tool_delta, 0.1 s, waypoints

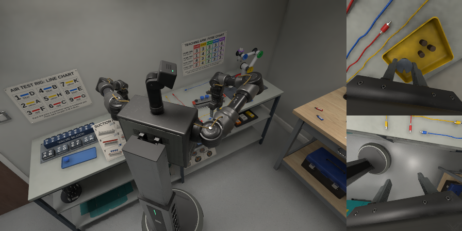R 233 991 1043, 0 100 0, 68 0 73, 70. L -497 1189 1333, 0 100 0, -88 0 48, 37. Base. Camera 1248, -5 69 72, 100 7 0

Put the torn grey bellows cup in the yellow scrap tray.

R501500500500500501500 L500500513500500500491 B500500500
